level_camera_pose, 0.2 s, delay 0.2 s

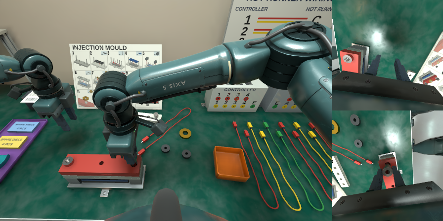R -93 378 232, 1 100 0, -1 0 -100, 27. L -323 385 358, -1 100 0, 2 0 100, 40. Base. Head 0 43. Camera 527, 0 68 73, 100 0 0
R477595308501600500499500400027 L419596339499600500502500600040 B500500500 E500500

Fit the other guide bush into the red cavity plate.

R476603308501600500499500400001
